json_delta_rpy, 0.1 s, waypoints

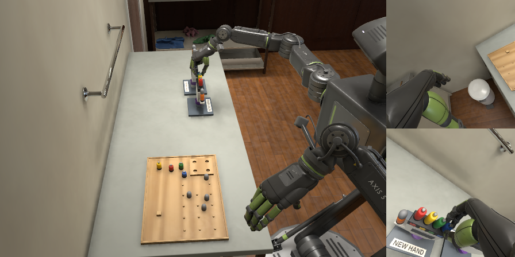R 337 -727 172, 2 0 -100, 95 -32 2, 9, tips 14 35 124, 24 60 125, 6 58 125, -10 43 56, -22 42 51. L 456 223 336, 0 0 -100, -100 0 0, 96, tips 15 12 123, 21 -106 124, 4 -106 125, -13 -107 122, -28 -104 102. Base. Camera 758 646 949, -21 -76 -61, -96 28 -1

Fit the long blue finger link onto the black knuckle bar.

{"right": {"position": {"x": -1.1, "y": -0.9, "z": -6.5}, "rotation": {"roll": -0.2, "pitch": 0.7, "yaw": 0.0}, "grip": 0.00, "thumb": {"thumb_x": 6.0, "thumb_y": 24.5, "thumb_z": -9.5}, "index": {"index_x": -4.0, "index_y": -18.5, "index_z": -8.0}, "middle": {"middle_x": 0.0, "middle_y": -5.6, "middle_z": -2.3}, "ring": {"ring_x": -0.5, "ring_y": -0.6, "ring_z": 0.3}, "little": {"little_x": 0.6, "little_y": -0.7, "little_z": 0.2}}, "left": {"position": {"x": 0.4, "y": -0.2, "z": -0.1}}, "base": {"forward": -0.3, "left": -0.5, "turn_left": 0.0}}
